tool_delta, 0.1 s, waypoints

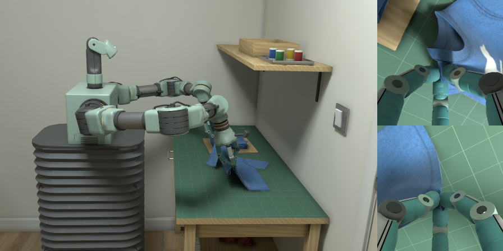R 188 550 1393, 31 95 3, -77 27 -58, 2, tips 0 -8 147, 6 4 148, -9 6 147. L 149 549 1741, 32 95 3, 87 -28 -41, 2, tips 0 11 147, 7 -4 148, -7 -4 147. Base. Camera 672, 1 28 96, 100 -3 0

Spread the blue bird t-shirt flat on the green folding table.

R510483477510506500532t500526482i468481471m531482474 L509517478495503500529t500474483i468519470m530517473 B500500500
